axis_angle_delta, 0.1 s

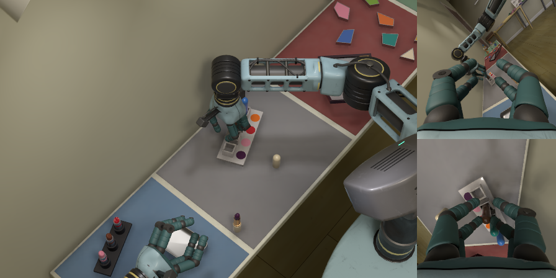R 565 -153 865, 0 -2 -100, 100 -8 0, 21, tips 19 -18 131, 19 18 131, -19 13 129, -19 -14 129. L 394 153 1009, 0 -100 0, -70 0 -71, 32, tips 19 24 131, 19 -24 131, -19 -24 130, -19 24 131. Base. Camera -62 527 2288, 38 -37 -85, -74 -67 -4

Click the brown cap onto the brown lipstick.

right position: 0.0 -0.1 0.4; rotation: 0.93 0.37 0.00 0.7; gripper: 2.1; thumb: 0.0 0.0 0.0; index: 0.0 0.0 0.0; middle: 0.0 -1.6 -0.6; ring: 0.0 1.6 -0.6
left position: 0.2 0.0 0.0; rotation: -0.10 0.99 -0.02 0.1; gripper: 3.2; thumb: 0.0 -0.1 0.0; index: 0.0 0.1 0.0; middle: 0.0 0.0 0.0; ring: 0.0 0.0 0.0
base: 0.0 0.0 0.0
